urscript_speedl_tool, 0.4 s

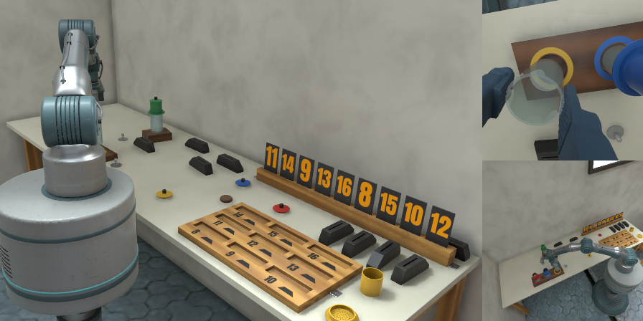R -563 608 1849, 0 100 0, -29 0 96, 56. Base. Camera 740, 1 37 93, 100 -3 0

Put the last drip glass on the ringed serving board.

speedl(in_tool([0.009, 0.011, 0.051, 0.00, 0.01, 0.04]), a=5)
rq_move(107)
set_base([0.000, 0.000, 0.000])
